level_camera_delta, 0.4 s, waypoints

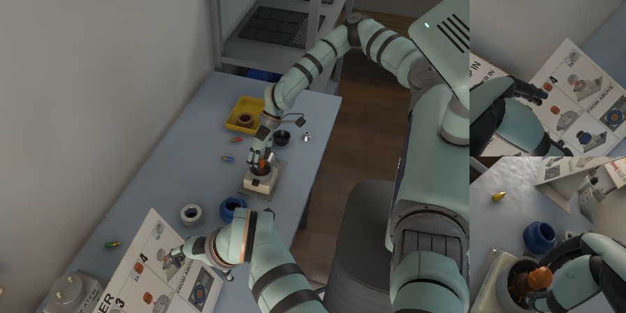R 42 892 826, 1 100 2, -68 2 -74, 33, tips 13 16 104, 20 62 105, 5 62 105. L -83 681 369, 0 100 0, 93 0 -37, 81, tips 13 10 103, 18 -89 104, 3 -90 105. Base. Camera 990, -3 73 69, 100 4 0

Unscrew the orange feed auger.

R501499497499585501499t500501500i500500500m500500500 L499500499500500500500 B500500500
